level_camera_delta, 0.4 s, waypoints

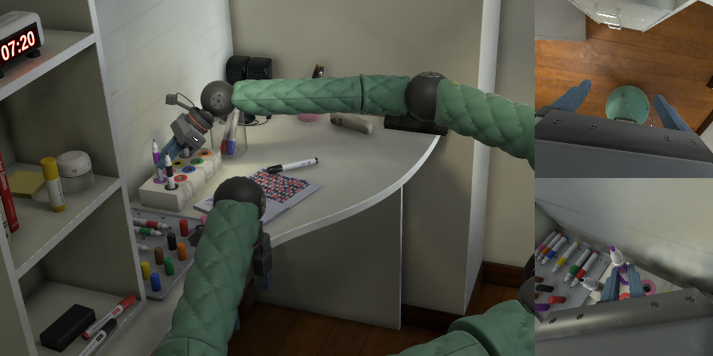R -321 918 1762, -73 64 -23, -30 1 95, 15. L -93 903 1169, 0 100 0, 45 0 90, 110. Base. Camera 1768, -3 49 87, 100 7 0

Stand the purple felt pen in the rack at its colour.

R500512500500500500485 L500500500500500500500 B500500500
